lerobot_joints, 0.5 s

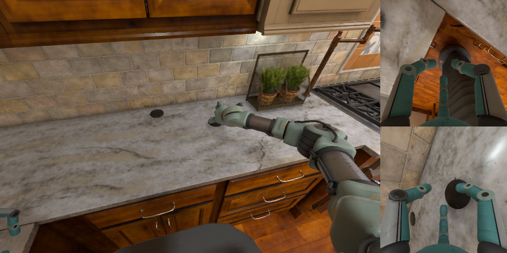R joints 67 44 -82 78 38 -52 -97, 737 -337 62, 81 -10 -58, -57 7 -82, 56, tips 0 -36 146, 31 18 147, -31 18 147. L joints 109 85 -108 136 -123 108 -14, 305 382 138, 0 0 -100, 86 -50 0, 35, tips 0 26 147, 22 -12 147, -22 -13 147. Torso joints 459. Base. Head -14 41. Camera 106 -21 587, 73 -19 -66, -25 -97 0
{"right_j1.pos": 67.2, "right_j2.pos": 43.6, "right_j3.pos": -82.3, "right_j4.pos": 78.5, "right_j5.pos": 38.4, "right_j6.pos": -52.5, "right_j7.pos": -97.5, "right_grip.pos": 40, "right_thumb_x.pos": 0.0, "right_thumb_y.pos": -36.2, "right_thumb_z.pos": 146.3, "right_index_x.pos": 31.3, "right_index_y.pos": 18.2, "right_index_z.pos": 146.7, "right_middle_x.pos": -31.3, "right_middle_y.pos": 18.1, "right_middle_z.pos": 146.7, "left_j1.pos": 108.7, "left_j2.pos": 84.6, "left_j3.pos": -108.4, "left_j4.pos": 135.5, "left_j5.pos": -123.2, "left_j6.pos": 107.9, "left_j7.pos": -14.0, "left_grip.pos": 25, "left_thumb_x.pos": 0.0, "left_thumb_y.pos": 26.0, "left_thumb_z.pos": 146.8, "left_index_x.pos": 22.0, "left_index_y.pos": -12.4, "left_index_z.pos": 146.8, "left_middle_x.pos": -22.4, "left_middle_y.pos": -12.8, "left_middle_z.pos": 146.8, "t1.pos": 458.7, "forward.pos": 0.0, "left.pos": 0.0, "turn_left.pos": 0.0, "pan.pos": -14.3, "tilt.pos": 41.3}

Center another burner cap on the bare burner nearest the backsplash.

{"right_j1.pos": 69.0, "right_j2.pos": 30.9, "right_j3.pos": -86.0, "right_j4.pos": 48.9, "right_j5.pos": 42.6, "right_j6.pos": -33.7, "right_j7.pos": -112.9, "right_grip.pos": 40, "right_thumb_x.pos": 0.0, "right_thumb_y.pos": -36.3, "right_thumb_z.pos": 146.3, "right_index_x.pos": 31.1, "right_index_y.pos": 18.0, "right_index_z.pos": 146.7, "right_middle_x.pos": -31.1, "right_middle_y.pos": 18.0, "right_middle_z.pos": 146.7, "left_j1.pos": 108.8, "left_j2.pos": 84.7, "left_j3.pos": -108.4, "left_j4.pos": 135.7, "left_j5.pos": -123.2, "left_j6.pos": 108.0, "left_j7.pos": -14.0, "left_grip.pos": 25, "left_thumb_x.pos": 0.0, "left_thumb_y.pos": 26.7, "left_thumb_z.pos": 146.5, "left_index_x.pos": 22.3, "left_index_y.pos": -12.6, "left_index_z.pos": 146.9, "left_middle_x.pos": -22.1, "left_middle_y.pos": -13.0, "left_middle_z.pos": 147.1, "t1.pos": 458.7, "forward.pos": 0.0, "left.pos": 0.1, "turn_left.pos": 0.0, "pan.pos": -14.3, "tilt.pos": 41.3}
